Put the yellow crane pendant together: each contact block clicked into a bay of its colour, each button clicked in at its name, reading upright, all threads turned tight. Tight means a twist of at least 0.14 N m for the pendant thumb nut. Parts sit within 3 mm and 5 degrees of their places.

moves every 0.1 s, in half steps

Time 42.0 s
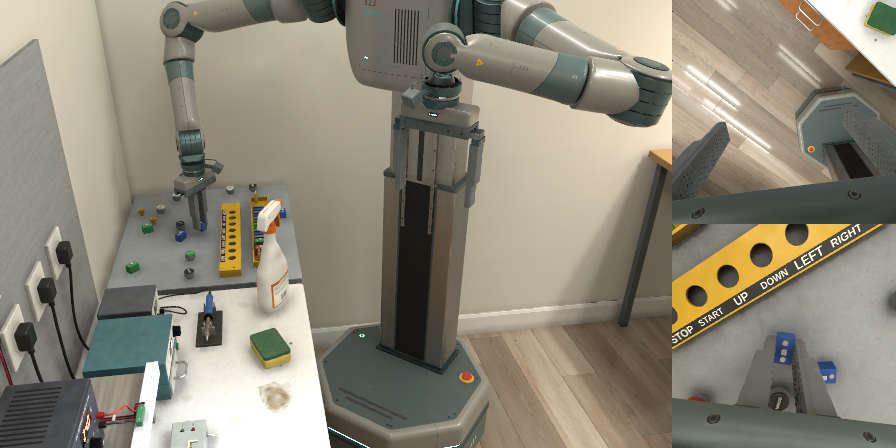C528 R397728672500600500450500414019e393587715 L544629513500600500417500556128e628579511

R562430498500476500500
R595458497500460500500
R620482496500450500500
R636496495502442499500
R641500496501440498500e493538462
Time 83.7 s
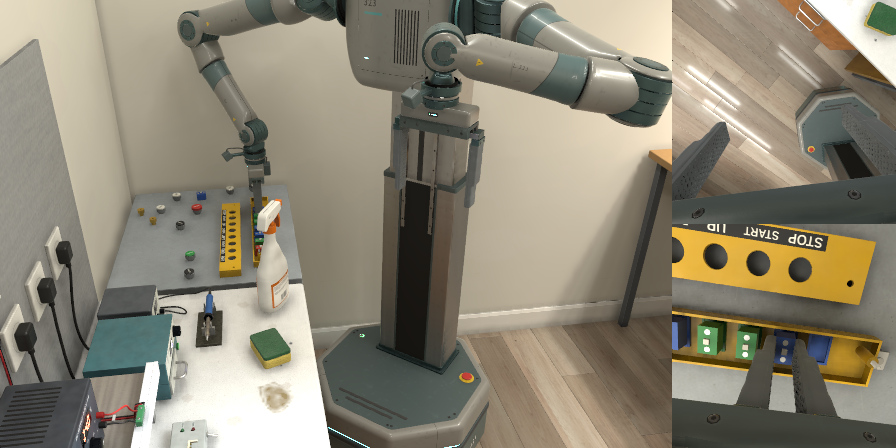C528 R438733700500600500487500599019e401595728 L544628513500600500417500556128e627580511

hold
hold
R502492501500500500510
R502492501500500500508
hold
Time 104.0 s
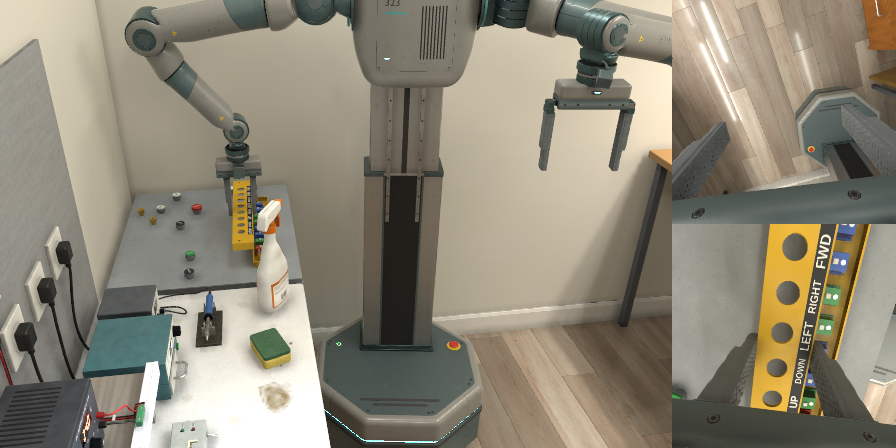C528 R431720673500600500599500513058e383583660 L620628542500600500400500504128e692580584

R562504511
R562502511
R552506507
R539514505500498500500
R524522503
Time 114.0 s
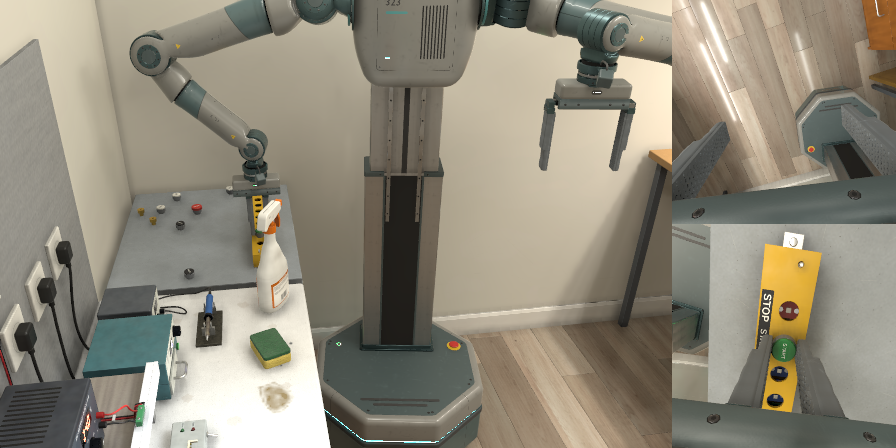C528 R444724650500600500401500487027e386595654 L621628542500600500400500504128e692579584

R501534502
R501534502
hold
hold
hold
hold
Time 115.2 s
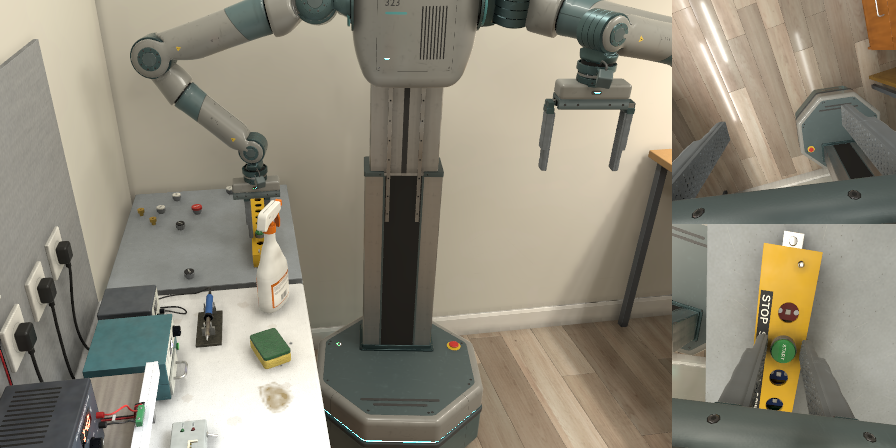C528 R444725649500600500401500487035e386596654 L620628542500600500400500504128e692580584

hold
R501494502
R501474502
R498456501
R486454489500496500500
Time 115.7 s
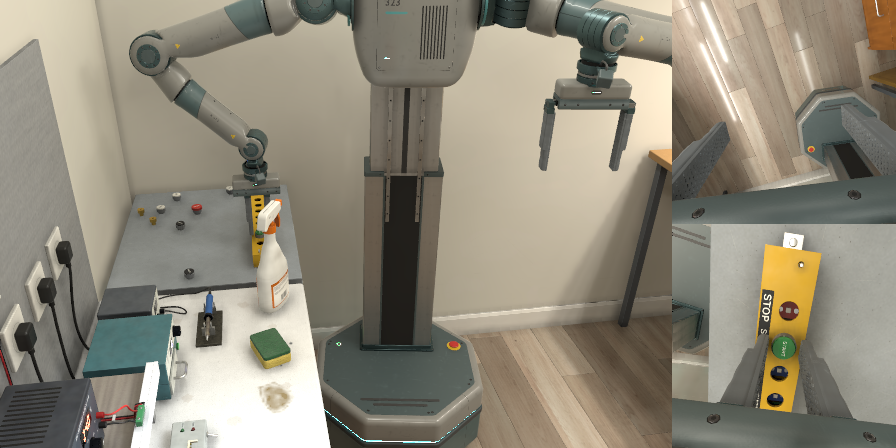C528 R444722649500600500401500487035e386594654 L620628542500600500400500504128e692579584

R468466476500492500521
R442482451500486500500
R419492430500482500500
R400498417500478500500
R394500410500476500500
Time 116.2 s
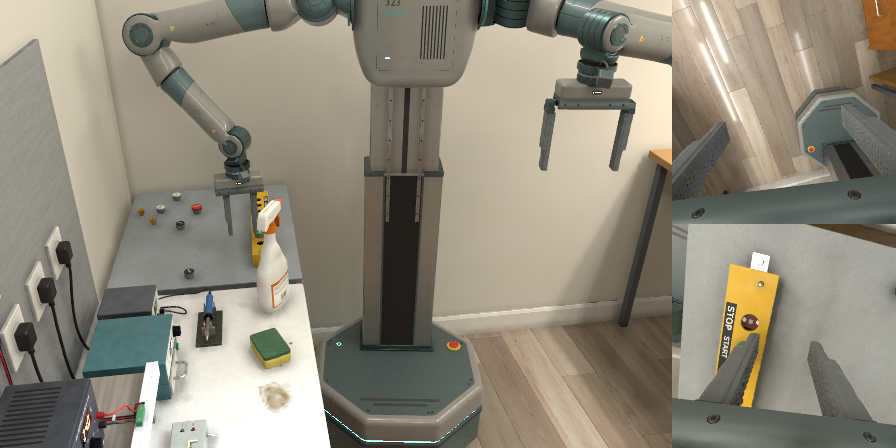C528 R431718639500600501403500477056e383582655 L621628542500600500400500504128e692579584

R389498408498474501500
R389498406498474501500
R394498410498476501500
R402500416500478500500
R422510433500482500500
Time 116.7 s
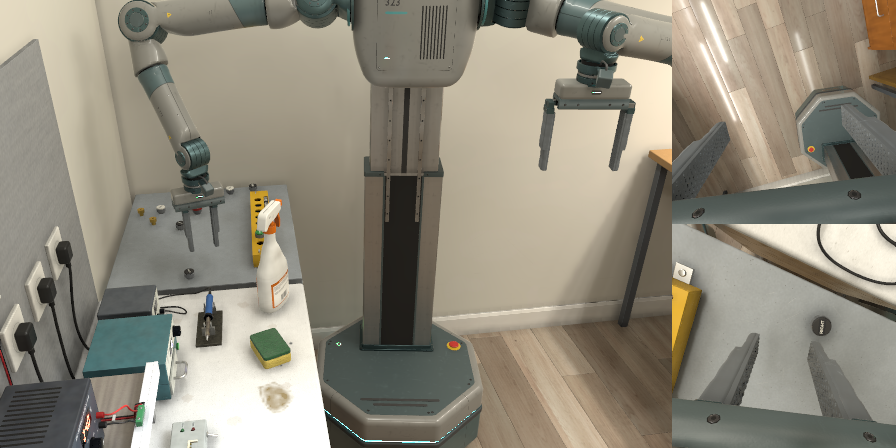C528 R408718619500600500408500460056e382577654 L620628542500600500400500504128e692579584

R442524451500486500500
R469540474
R486548489
R498536501
hold
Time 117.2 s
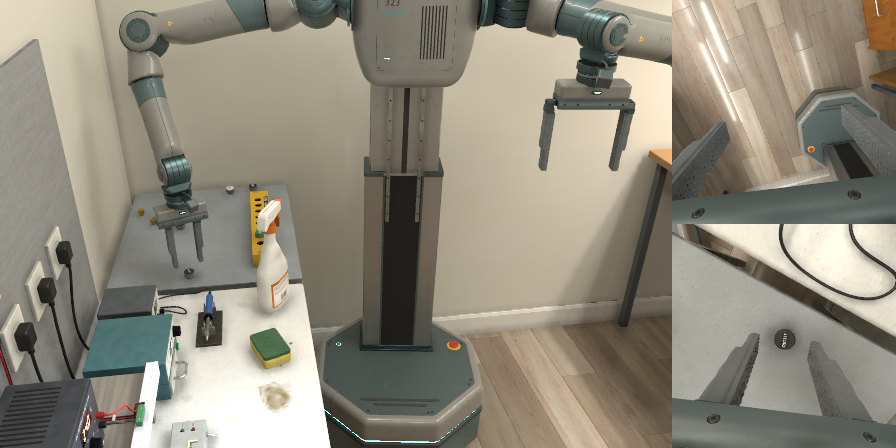C528 R400726612500600500411501454056e384584650 L620628542500600500400500504128e692579584

hold
hold
hold
R502518499498500501485
R502536499e506526479
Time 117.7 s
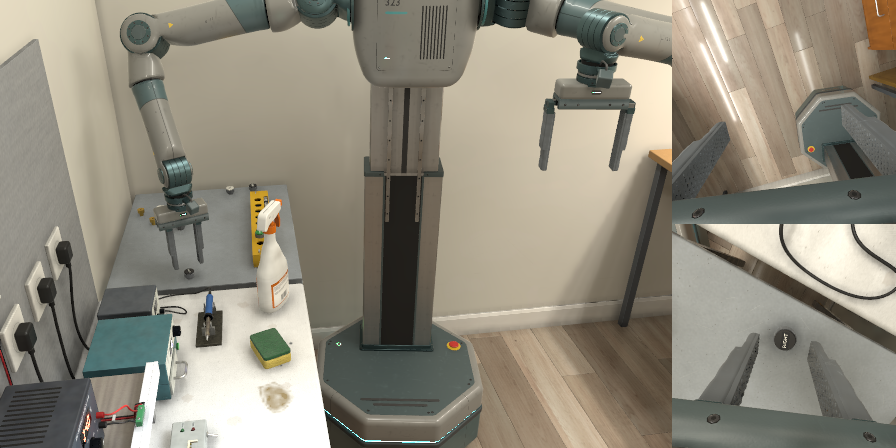C528 R400727612500600500411500454051e384584650 L620628542500600500400500504128e692579584

R502542499
R499532498
R500518500
hold
hold
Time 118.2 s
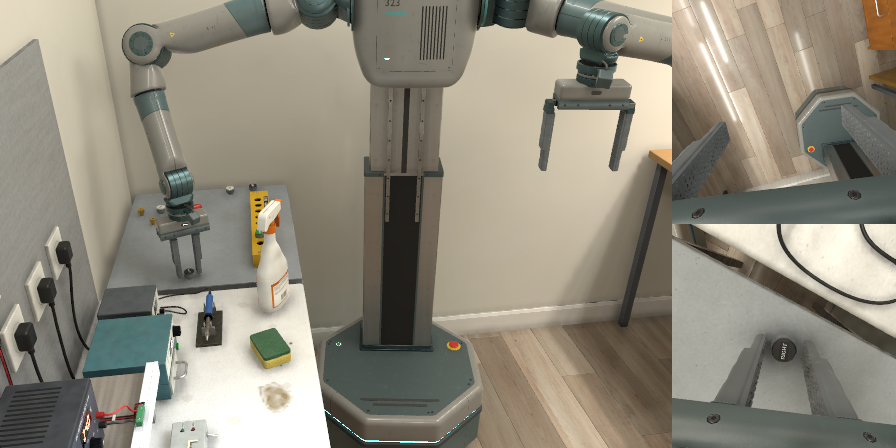C528 R400733612500600500411500454041e385589646 L620628542500600500400500504128e692580584

hold
hold
R501498502500498500460
hold
hold
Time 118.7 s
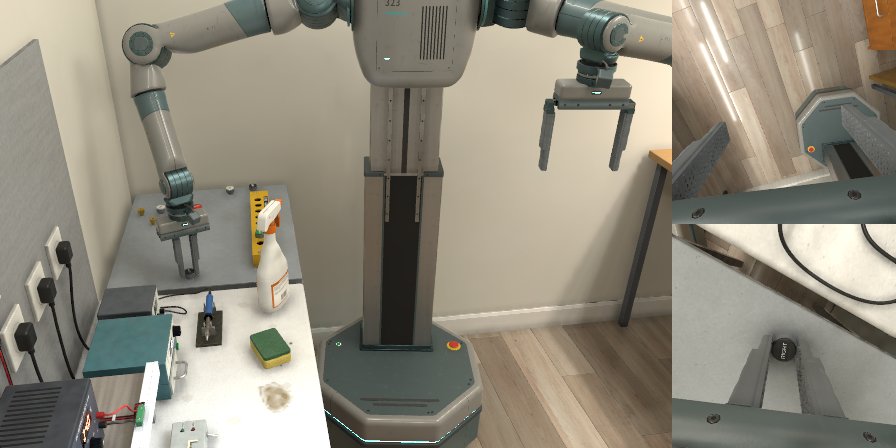C528 R400733612500600500411500453027e385589646 L620628542500600500400500504128e692580584

hold
R502494501
R502470501
R504440505500498500500
R508410519500484500500
R519400536500466500500
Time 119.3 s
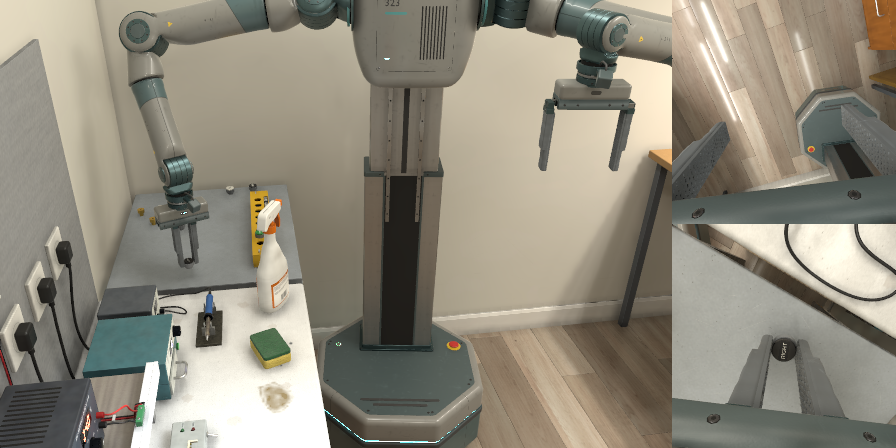C528 R400723614500600500414500449027e383583650 L620628542500600500400500504128e692580584

R534424565500436500500
R547460588500412500500
R555488609502392499500
R559498616502382499500
R561500620502378499500
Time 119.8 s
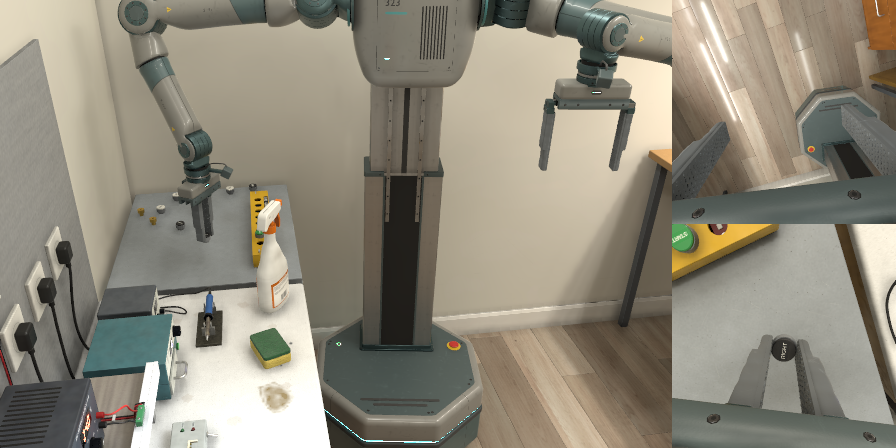C528 R410716633499600500468500405027e382573657 L620628542500600500400500504128e692580584

R563500621502378499500
R563500621499378498500
R561498622499378498500
R561498622499378498500
R561498620500378500500
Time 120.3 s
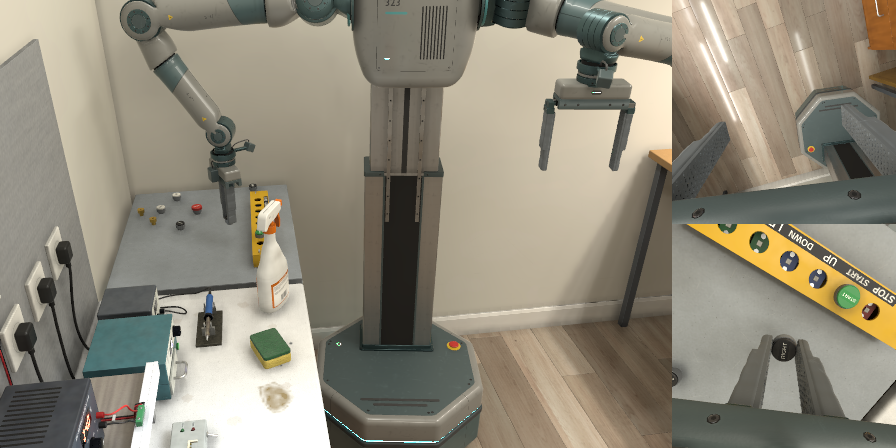C528 R424716659500600500556500417027e382574660 L620628542500600500400500504128e692580584

R560500618500378500500
R560500618500380500500
R559500614502384499500
R555498607500392500500e513564500
R545502587500412500500
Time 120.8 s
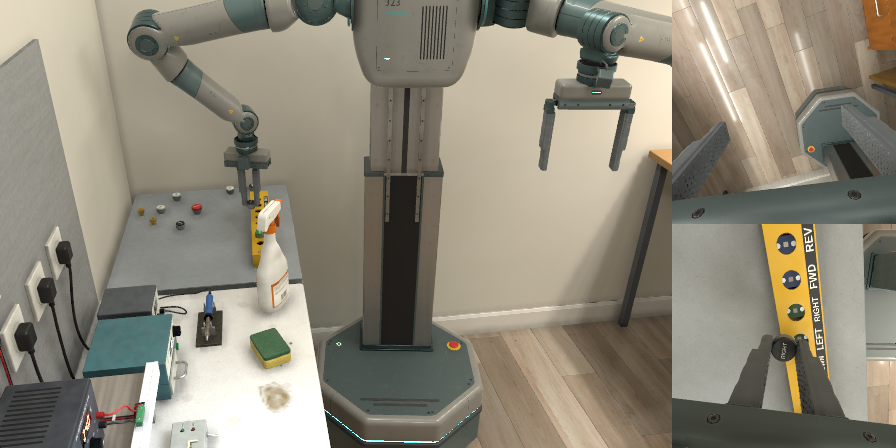C528 R436716684500600500599500490027e384585661 L620628542500600500400500504128e692580584

R533506563500434500500
R519506536502462499500
hold
R502500506
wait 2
R501498502498500501500
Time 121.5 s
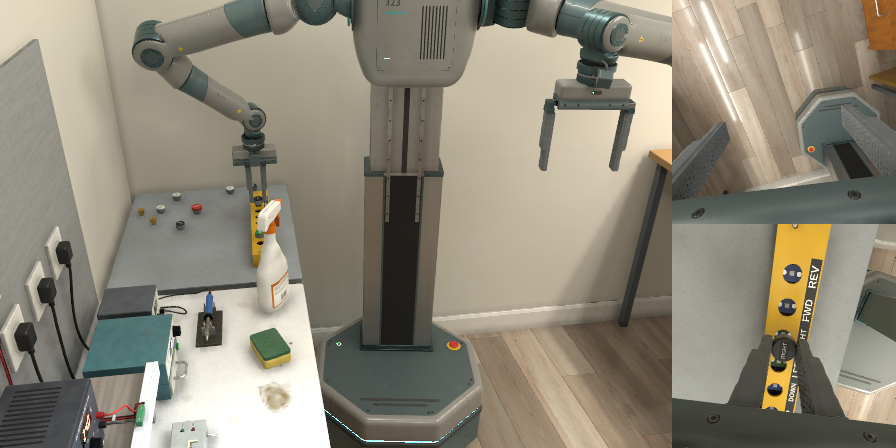C528 R439717690500600501599500513027e385592660 L620629542500600500400500504128e692580584

R501500502
R501510502
R498522501
R500526500
R501524502
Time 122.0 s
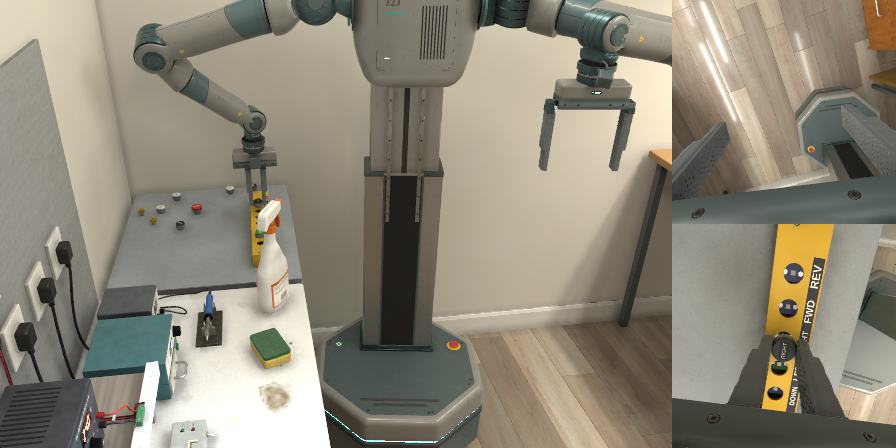C528 R439719690500600500599500513027e386594660 L620628542500600500400500504128e692580584

R501518502
R501516502
R501518502
R501524502
R501528502
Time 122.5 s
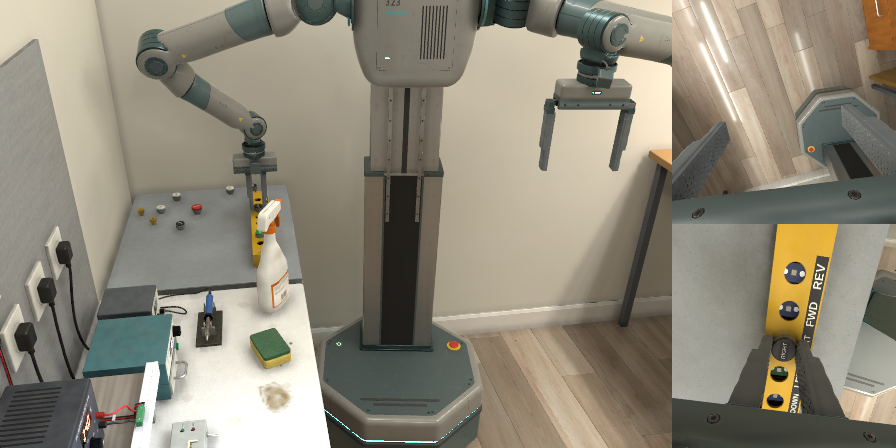C528 R439724689500600500599500513027e387597660 L621628542500600500400500504128e692579584

R501532502
R501528502
R501526502
hold
hold
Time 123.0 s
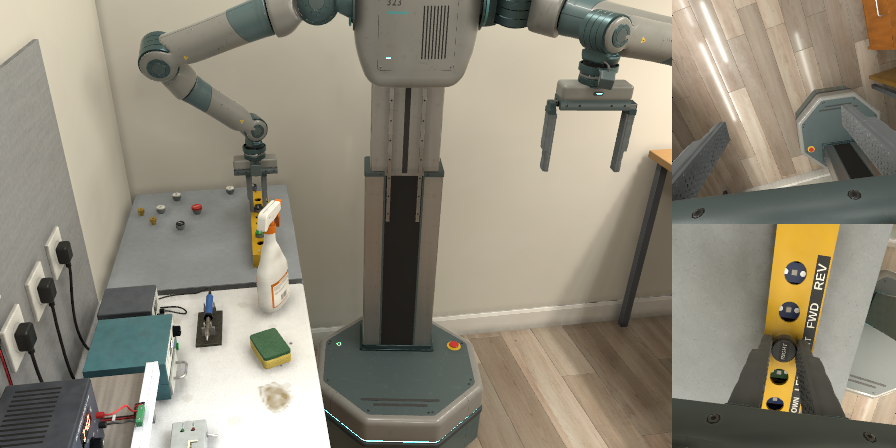C528 R439725689499600500599501513027e387599660 L621629542500600500400500504128e692580584

hold
R501510502
R501500502
R501498502
R501498502499500498510
R501498502500500500508
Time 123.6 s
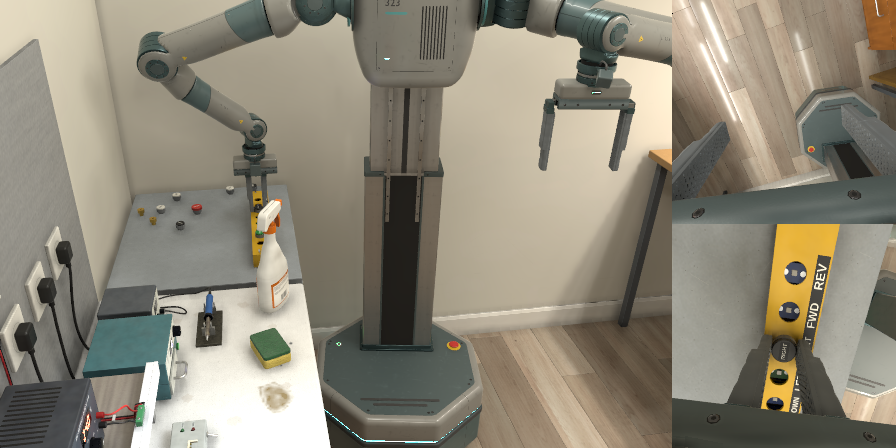C528 R439725690500600500599500513037e387598660 L620628542500600500400500504128e692580584

hold
hold
R502494501
R501476502
R500456506
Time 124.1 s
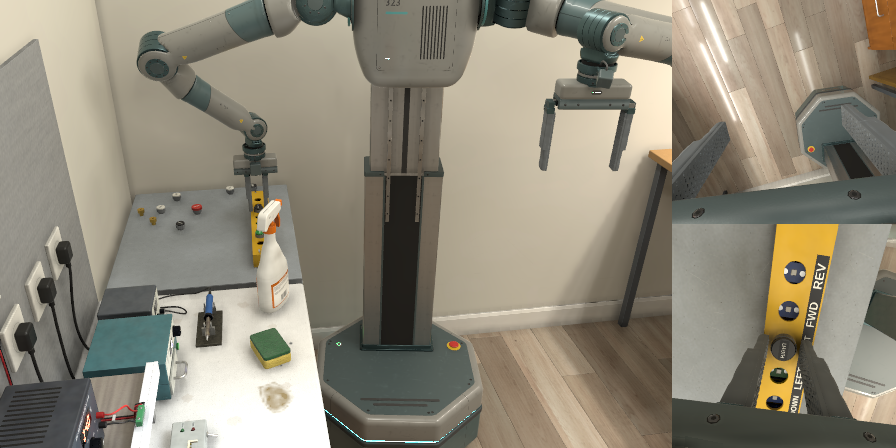C528 R439724689500600500599500513035e387598660 L620628542500600500400500504128e692580584

R496454522
R493466546500496500521
R486484579500494500500
R480494610502492499500
R477498634502490499500
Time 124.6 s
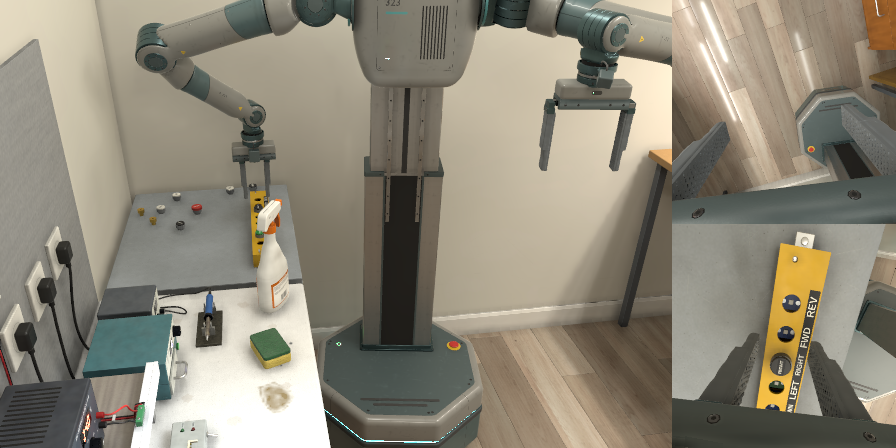C528 R437718701500600500599500516056e386594663 L621629542500600500400500504128e692580584

R474498645502488499500e518546532
R473498650502488499500
R473500648502488501500
R474500643502490501500e526542561
R477502634502490501500e526530574
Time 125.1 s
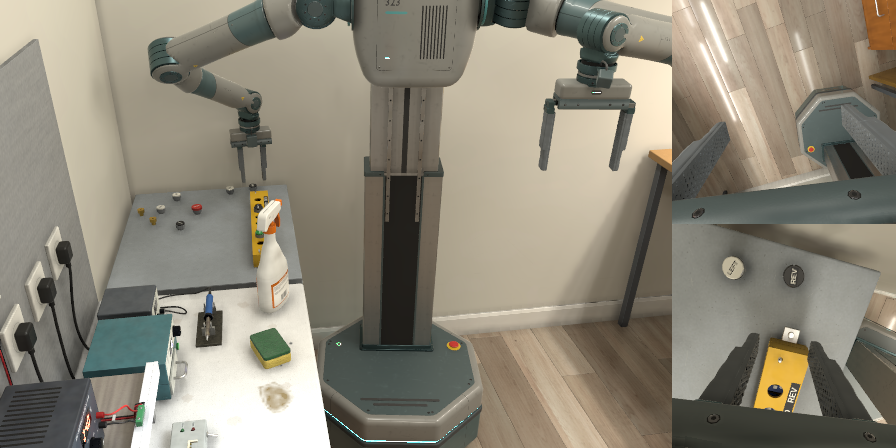C528 R431718732500600501597500524056e391605673 L620628542500600500400500504128e692580584

R480512610502492501500e524524566
R487526581
R492542544
R496548520
R499536504
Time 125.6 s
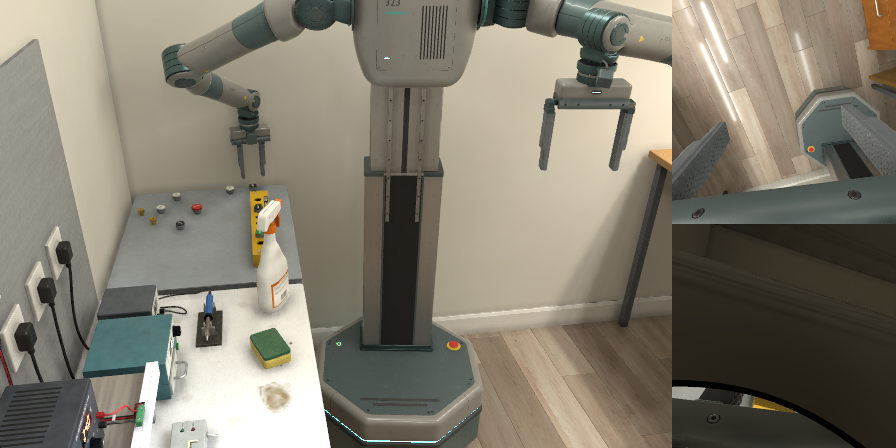C528 R428724748500600502596500528056e396611683 L620628542500600500400500504128e692580584

R501518502
hold
R501502502500498500500
hold
hold
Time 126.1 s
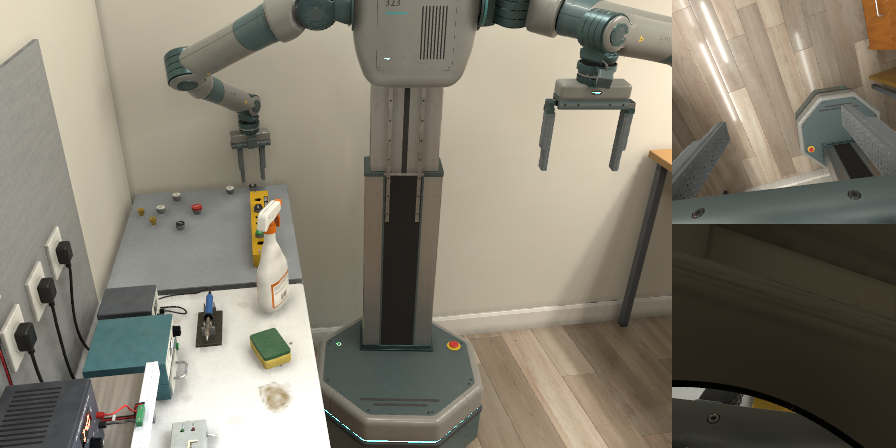C528 R429726748500600502596500528056e397613683 L620628542500600500400500504128e692580584

hold
hold
hold
R498500501
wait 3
R494504500498500501497
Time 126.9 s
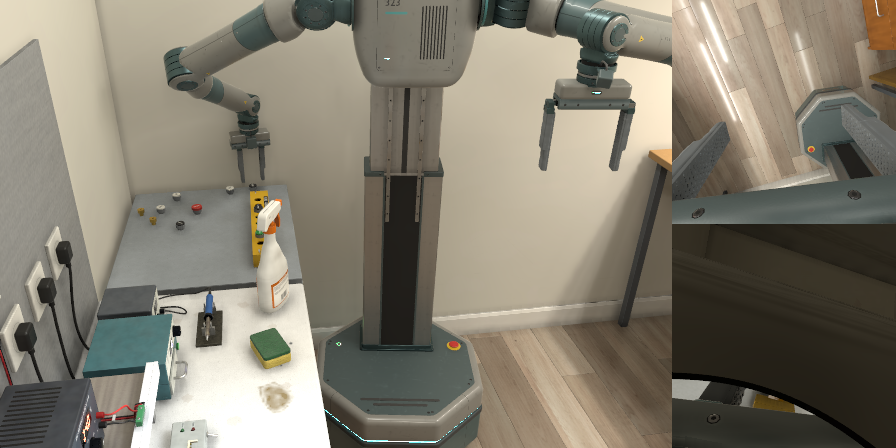C528 R428726748500600503596500528056e397613683 L620628542500600500400500504128e692580584

R489510497496500499500
R489522497
R493532498496500499500
R498534501
R501530502
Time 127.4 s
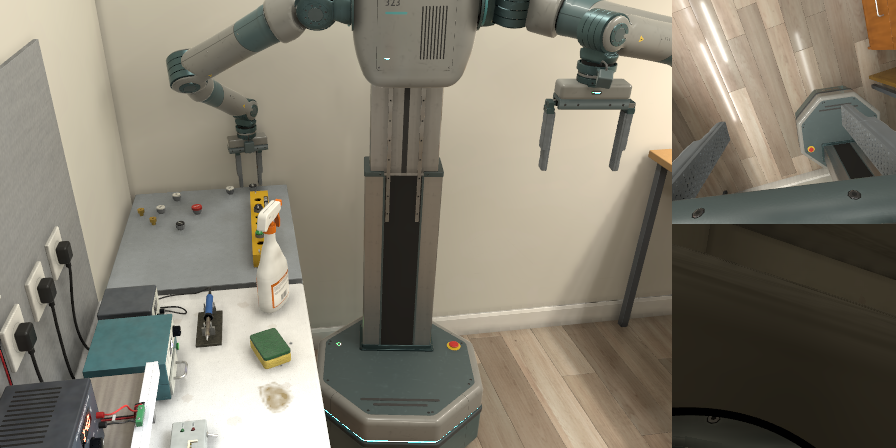C528 R426731747500600500596500528053e399615684 L620628542500600500400500504128e692580584

R501518502
hold
hold
hold
R501500502500500500460
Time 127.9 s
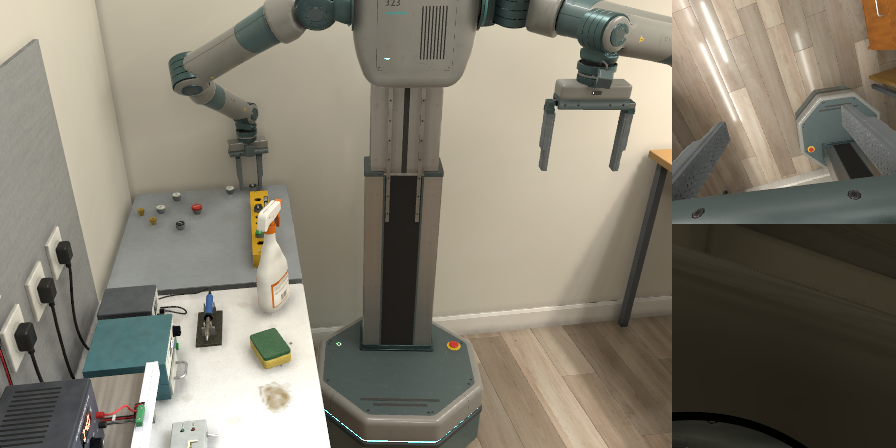C528 R426733747500600500596500528053e400617685 L620629542500600500400500504128e692580584

R501500502500500500460
R501500502500500500460
hold
R501494502
R501470502
R502440499
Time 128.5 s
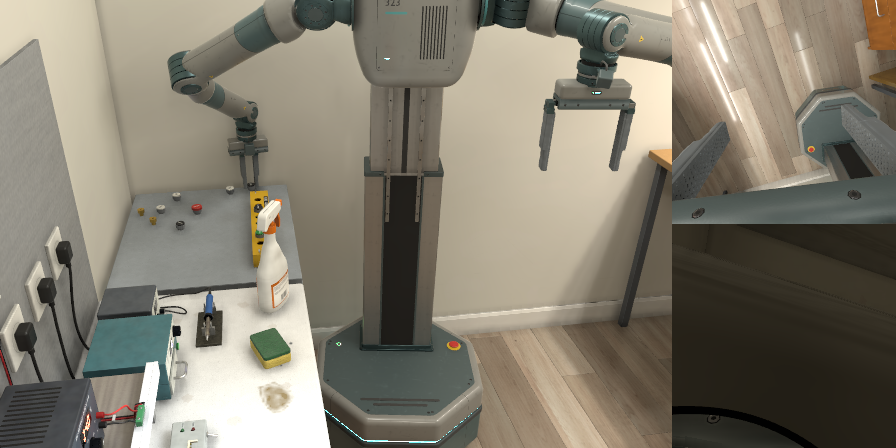C528 R426731747500600500596500528027e399616684 L620628542500600500400500504128e692580584

R506412486500502500500
R513404467500504500500
R519428436500508500500
R526462411498510499500e470452455
R532490390498514499500
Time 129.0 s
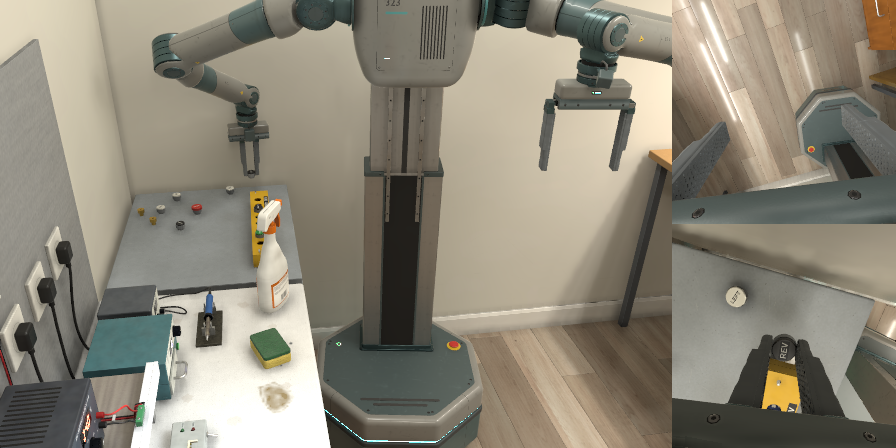C528 R429716736500600500597500524027e391603678 L620629542500600500400500504128e692580584

R535498385498514499500
R533500386500514500500
R531500393500514500500
R526504413
R521506437498508499500
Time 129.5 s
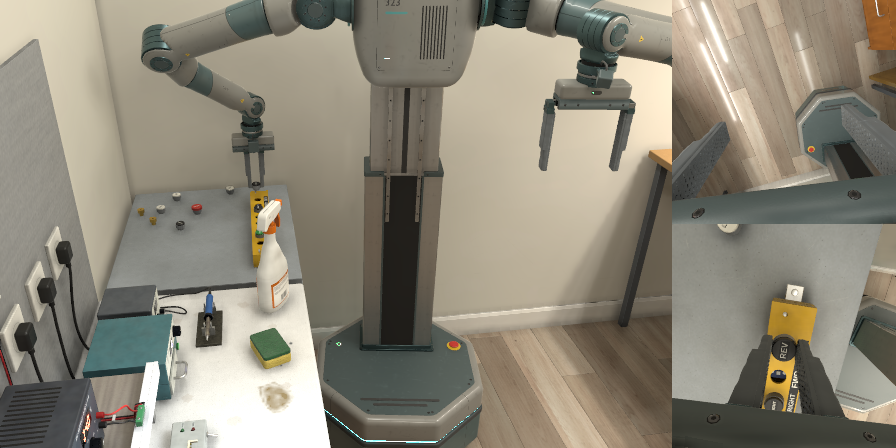C528 R436717713499600501599500514027e387596670 L620629542500600500400500504128e692580584

R513506465
R506504486
hold
hold
hold
R498510501
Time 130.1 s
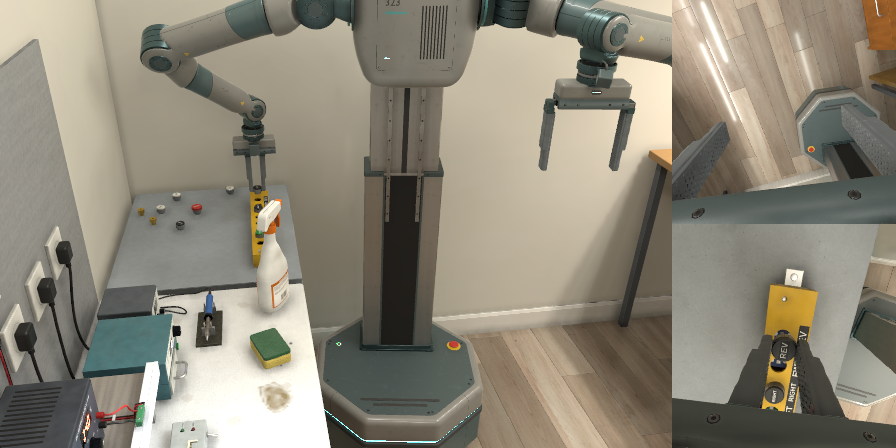C528 R437717710500600500599500513027e387596669 L620628542500600500400500504128e692580584

R498522501
R498528501
R500524500
R500518500
R502516499
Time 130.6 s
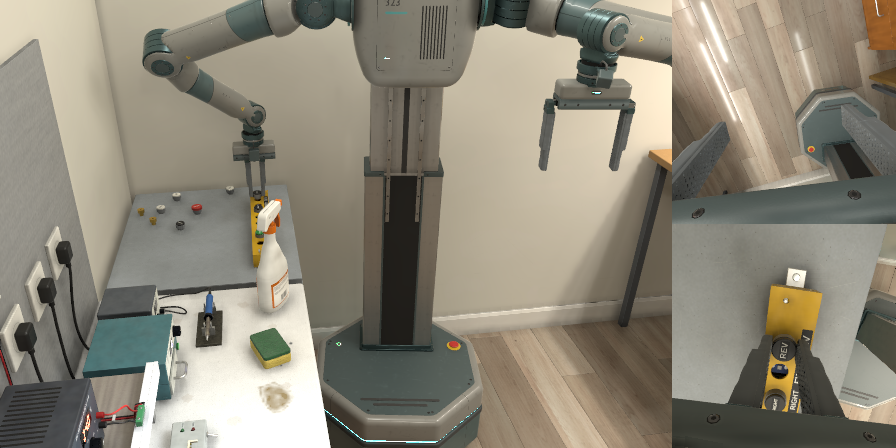C528 R436722709500600500599500513027e388599669 L620628542500600500400500504128e692580584

R502520501
R501524502
R501528502
R501534502
R501530502
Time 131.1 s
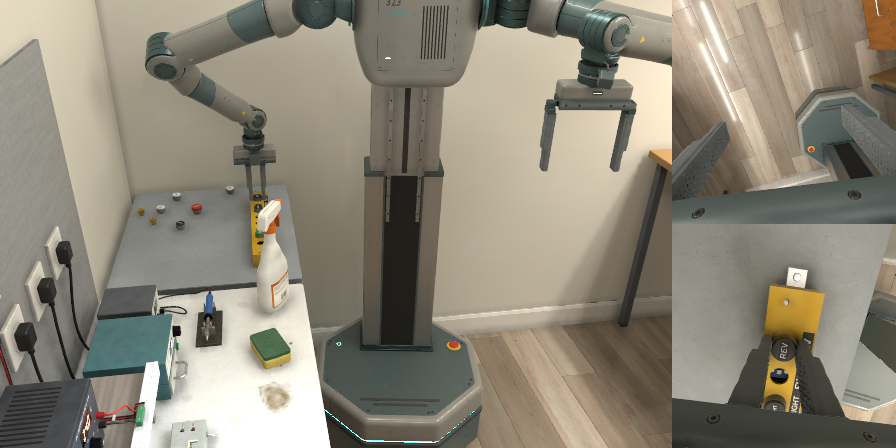C528 R436725709500600500599500513027e389601669 L621629542500600500400500504128e692580584

hold
hold
hold
R501512502
R501502502
R501500502
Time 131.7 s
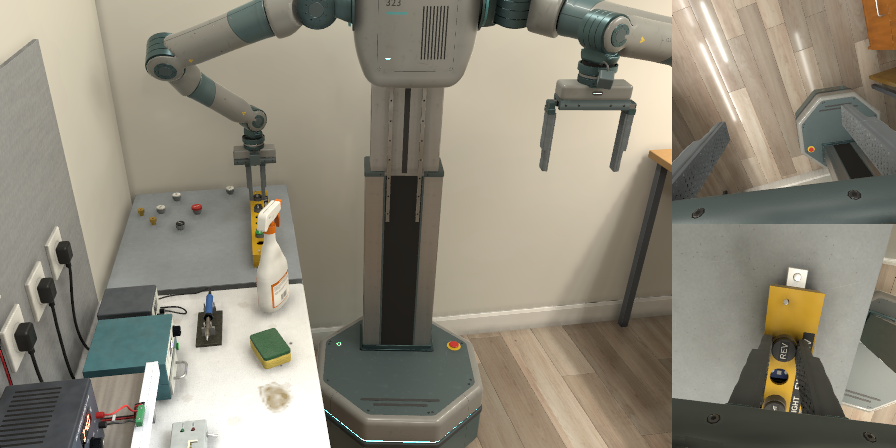C528 R436725709499600500599501513027e389601669 L621629542500600500400500504128e692580584

R501500502500500500510
R501500502500500500508
hold
R502498501
R502494501
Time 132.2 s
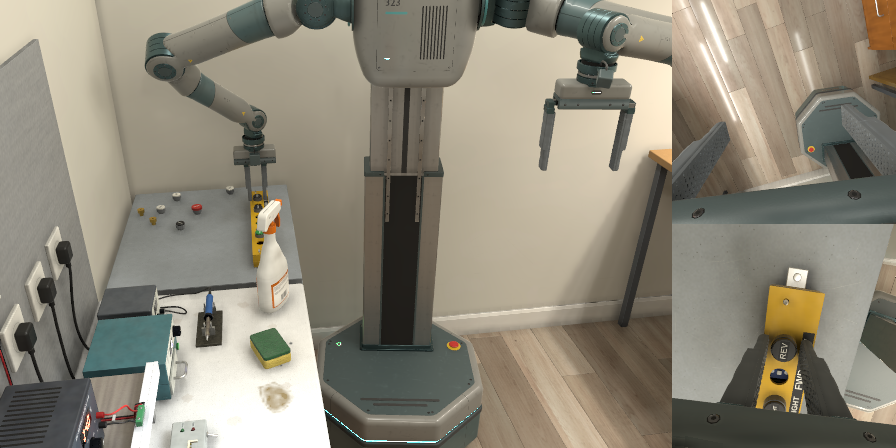C528 R436725709499600500599501513035e389601669 L620628542500600500400500504128e692580584

R502476501
R499456504
R489454518500504500500
R473466535500510500521
R453484560500520500500
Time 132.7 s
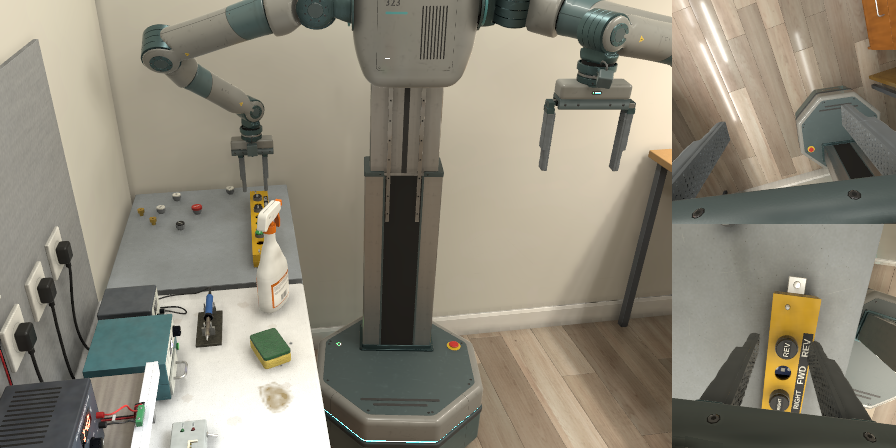C528 R434718713500600500600500510056e387596670 L621629542500600500400500504128e692580584

R434494580500528500500
R421498599500534500500e504502520
R415498607500538500500e507510523
R415498607500538500500
R421500599500536500500
